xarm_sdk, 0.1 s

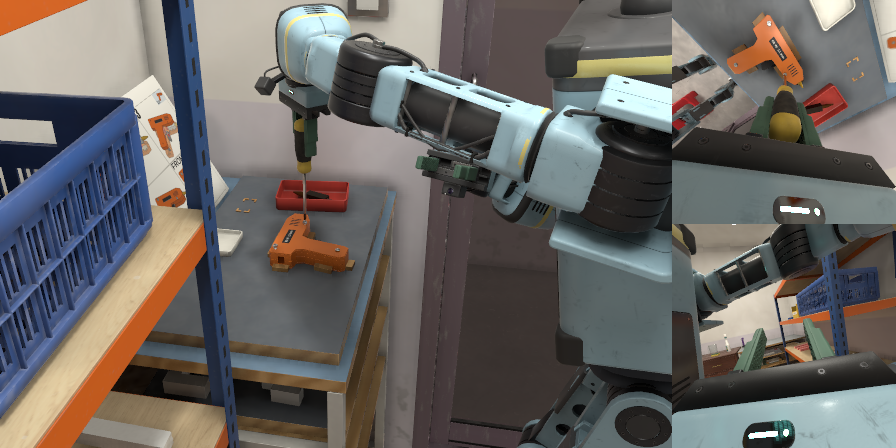R 276 34 1119, 10 90 42, 99 -11 1, 52. L 551 -41 1079, 0 0 -100, 81 -58 0, 29. Base. Camera 15 989 1571, 36 -79 -49, -91 -42 0
right.set_servo_cartesian([275.7, 34.2, 1119.4, 1.6, -65.3, -98.0])
right.set_gripper_position(404)
left.set_servo_cartesian([550.7, -41.3, 1078.7, 180.0, 0.3, 54.3])
left.set_gripper_position(226)
base.move(0.0, 0.0, 0.0)

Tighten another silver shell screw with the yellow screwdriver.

right.set_servo_cartesian([275.6, 34.1, 1119.3, 1.6, -65.3, -98.0])
left.set_servo_cartesian([551.4, -42.2, 1073.5, 179.7, 0.1, 66.9])
left.set_gripper_position(1)
base.move(0.1, 0.2, 0.0)
